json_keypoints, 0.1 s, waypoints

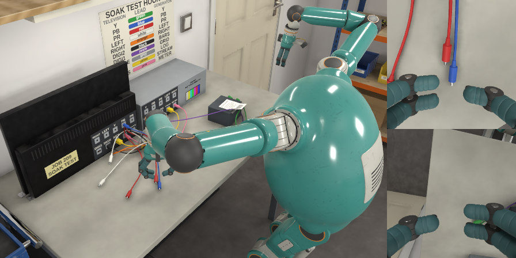R 342 -405 1051, 11 2 -99, -25 97 -1, 26, tips 0 -22 130, 12 21 131, -12 21 130. L 371 393 905, 4 -1 -100, -70 -72 -2, 25, tips 0 21 129, 12 -21 131, -12 -21 130. Base. Camera -332 1072 1785, 51 -64 -57, -78 -63 1
{"right": {"points": [329.5, -407.4, 1170.1, 347.9, -427.3, 1051.0, 336.4, -382.6, 1050.7], "thumb": [0.0, -22.2, 129.5], "index": [11.5, 21.1, 130.6], "middle": [-11.5, 21.0, 130.4]}, "left": {"points": [366.8, 393.6, 1024.7, 355.3, 376.5, 904.4, 386.9, 409.0, 905.3], "thumb": [0.0, 21.4, 129.3], "index": [11.5, -21.0, 130.5], "middle": [-11.5, -21.0, 130.4]}, "base": [0.0, 0.0, 0.000]}

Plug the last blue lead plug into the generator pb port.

{"right": {"points": [329.6, -407.9, 1170.0, 347.9, -427.4, 1050.7, 336.4, -382.4, 1050.7], "thumb": [0.0, -21.9, 129.6], "index": [11.5, 20.8, 130.5], "middle": [-11.5, 21.0, 130.3]}, "left": {"points": [365.0, 398.5, 1009.9, 353.7, 381.0, 890.0, 381.6, 409.8, 889.9], "thumb": [0.0, 16.6, 128.4], "index": [11.5, -18.1, 129.5], "middle": [-11.5, -19.0, 129.4]}, "base": [-0.1, -0.4, 0.000]}
